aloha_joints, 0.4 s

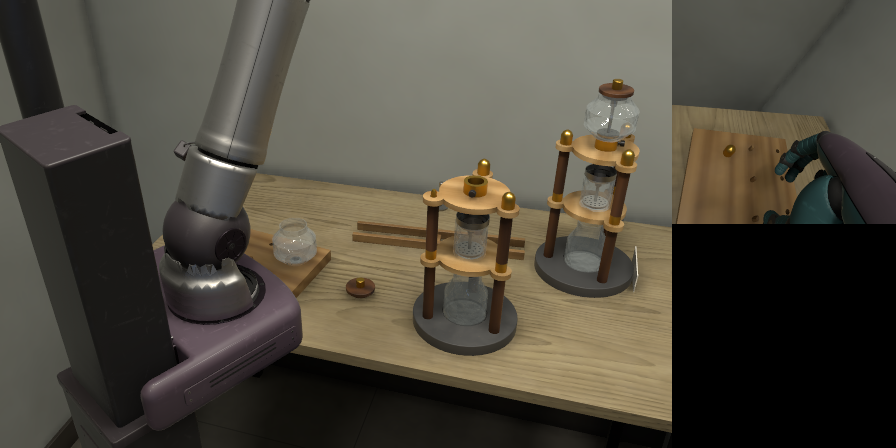R joints -1 28 49 129 37 0 -72, 285 323 190, 0 0 -100, 23 97 0, 38, tips 15 20 124, 24 73 126, 7 74 125, -10 40 66, -22 39 60. Torso joints 672. Base. Camera -327 -701 848, 56 64 -52, 74 -68 -3
[-0.024, 0.483, 0.850, 2.258, 0.642, 0.004, -1.264, 0.40, 0.015, 0.020, 0.124, 0.024, 0.073, 0.126, 0.007, 0.074, 0.125, -0.010, 0.040, 0.066, -0.022, 0.039, 0.060, 0.672, 0.000, 0.000, 0.000]

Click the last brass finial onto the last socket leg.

[-0.406, 0.763, 0.732, 2.128, 0.681, -0.277, -1.241, 0.40, 0.015, 0.020, 0.124, 0.024, 0.074, 0.125, 0.006, 0.074, 0.125, -0.010, 0.041, 0.065, -0.021, 0.039, 0.060, 0.672, 0.000, 0.000, 0.000]
